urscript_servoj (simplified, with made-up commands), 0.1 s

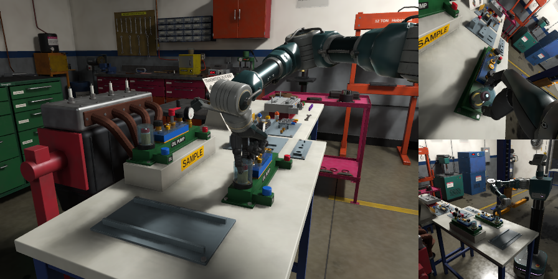R joints 95 60 -113 118 -104 109 -11, 403 -312 99, 0 -1 -100, -36 -93 1, 42, tips 9 18 124, 26 75 125, 8 76 125, -10 43 56, -22 41 51. Torso joints 725. Base. Camera 365 442 392, 16 -94 -28, -99 -17 -1
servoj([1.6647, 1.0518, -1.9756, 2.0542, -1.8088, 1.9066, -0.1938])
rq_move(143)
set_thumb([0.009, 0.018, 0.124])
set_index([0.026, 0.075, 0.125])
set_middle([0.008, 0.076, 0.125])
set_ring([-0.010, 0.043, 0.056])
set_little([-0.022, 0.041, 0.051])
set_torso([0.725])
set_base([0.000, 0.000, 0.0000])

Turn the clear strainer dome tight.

servoj([1.6704, 1.0688, -1.9822, 2.0811, -1.8366, 1.9001, -0.2488])
rq_move(180)
set_thumb([0.013, 0.023, 0.124])
set_index([0.025, 0.073, 0.125])
set_middle([0.007, 0.073, 0.125])
set_ring([-0.011, 0.043, 0.056])
set_little([-0.021, 0.041, 0.052])
set_base([0.000, 0.000, -0.0001])
